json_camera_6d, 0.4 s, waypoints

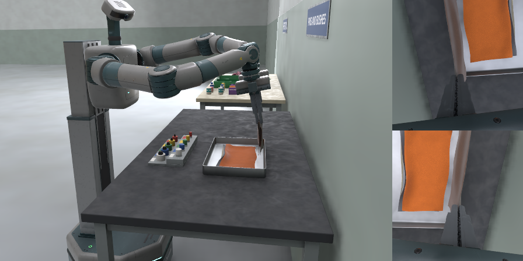R 249 -41 1369, 22 95 24, 96 -16 -23, 2. L 284 -96 1558, 21 95 24, -96 16 22, 2. Base. Camera 534, -1 -96 -28
{"right": {"position": [0.249, -0.041, 1.369], "rotation": [0.177, -0.280, 0.944, 0.960, -0.162, -0.228], "gripper": 0.002}, "left": {"position": [0.284, -0.096, 1.558], "rotation": [-0.174, 0.278, -0.945, -0.961, 0.161, 0.224], "gripper": 0.002}, "base": [0.000, 0.000, 0.000]}

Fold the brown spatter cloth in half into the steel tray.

{"right": {"position": [0.249, -0.041, 1.369], "rotation": [0.177, -0.276, 0.945, 0.960, -0.162, -0.227], "gripper": 0.001}, "left": {"position": [0.285, -0.096, 1.559], "rotation": [-0.173, 0.276, -0.945, -0.961, 0.161, 0.223], "gripper": 0.001}, "base": [0.000, -0.042, -0.001]}
